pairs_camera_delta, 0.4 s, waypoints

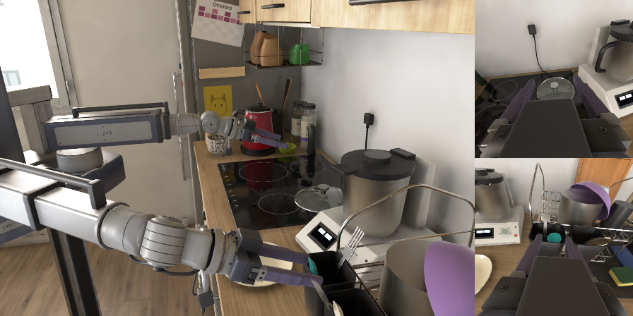R 115 183 596, 93 25 26, 17 35 -92, 48. L 141 -55 1188, 94 24 22, 12 36 -93, 80. Camera 1540, -4 -93 -36

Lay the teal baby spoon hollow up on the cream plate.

R: position x=+4 y=+0 z=+0 rotation rx=+0.4 ry=+0.2 rz=+0.3 grip=-40 | L: position x=+0 y=+0 z=+0
